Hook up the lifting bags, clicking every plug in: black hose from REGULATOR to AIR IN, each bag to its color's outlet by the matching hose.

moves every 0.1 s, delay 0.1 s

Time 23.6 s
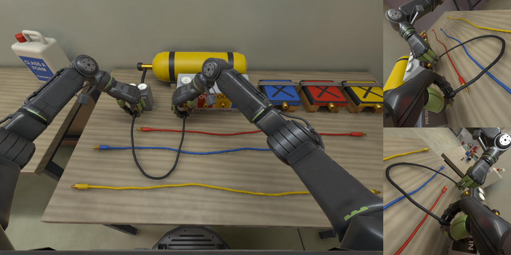C553 R491630367500600505400500500011t515533625i524559625m506559625r490543556l478542551e559591308 L442630366500600505400500500011t514468625i524441625m507441626r490457555l478458551e399582296 E500553

hold
R502498499
R503498498
Li498509497m499512494
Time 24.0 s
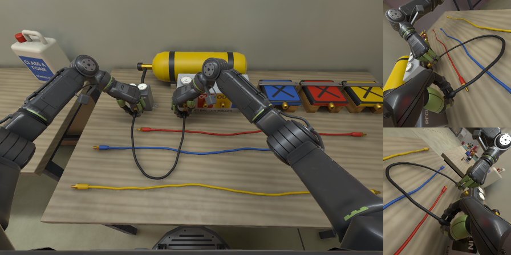C553 R492630367500600505400500500011t515533625i524559625m506559625r490543556l478542551e559591307 L442630366500600505400500500011t514468625i524441625m507441626r490457555l478458551e399582296 E500553

hold
hold
R502499501 L501499502
R503498504 L501500505
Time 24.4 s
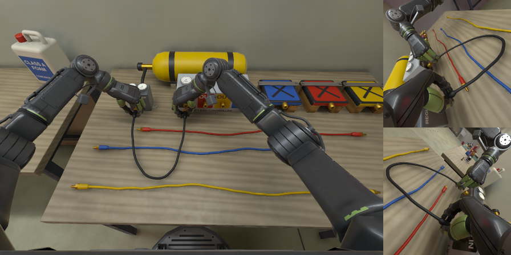C553 R492631366500600505400500500011t515533625i524559625m506559625r490543556l478542551e559591307 L442631366500600505400500500011t515468625i523441625m507442625r490457555l478458551e399582296 E500553

R502498504500501501500 L501500505
R501498503 L501499503500500501500
R501499502 L501498501
R501498501 L501497501
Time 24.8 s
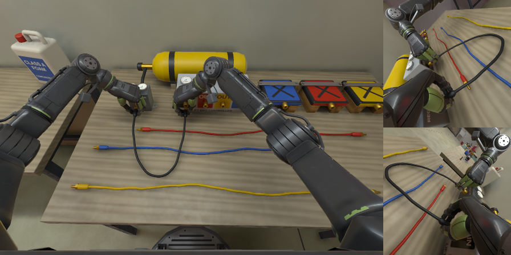C553 R492630368500600505400500501011t515533625i524559625m506558625r490543556l478542551e559590308 L442631368500600505400500501011t515468625i524441625m507442625r490457555l478458551e401582297 E500553

R501499500 L501498501
R501499500
L501498501
hold
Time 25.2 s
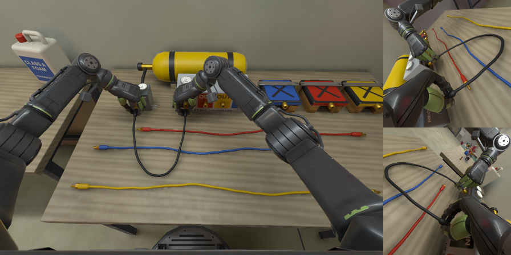C553 R492630369500600505400500501011t515533625i524560625m506558625r490543556l478542551e558589308 L442631369500600505400500501012t516468625i524441625m507442625r490457555l478458551e401582298 E500553

Rt501521492i498492497m500487493
hold
hold
L500498498
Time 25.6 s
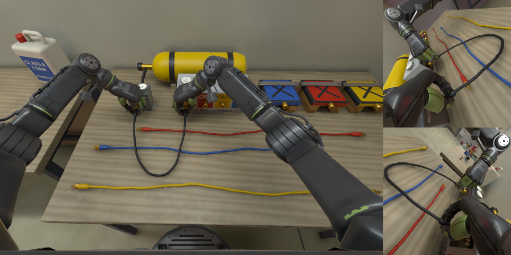C553 R492630369500600505400500501011t515532625i524559625m507558625r490543556l478542551e558589309 L442631369500600505400500501011t516468625i524441625m507442625r490457555l478458551e402582298 E500553

L500498495
L501498494
L502499494t501478492m498510495
hold
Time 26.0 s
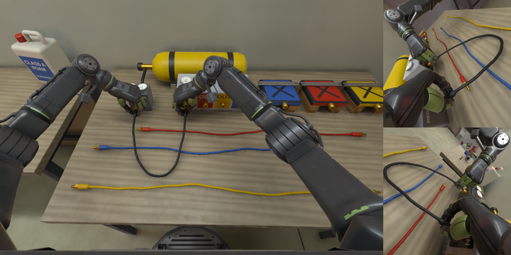C553 R492630369500600505400500501011t515532625i523559625m507558625r490543556l478542551e558589308 L443631367500600506400500501011t515468625i524441625m507442625r490457555l478458551e400582297 E500553

hold
hold
L502499500
L504500501
L504500501
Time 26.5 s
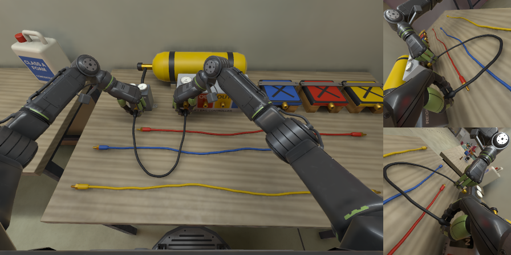C553 R492630369500600505400500501011t515532625i523559625m507558625r490543556l478542551e558589308 L443631367500600505400500500011t514468625i523441625m506442625r490457555l478458551e400583297 E500553

L502499501
L501498502
L501498502
hold
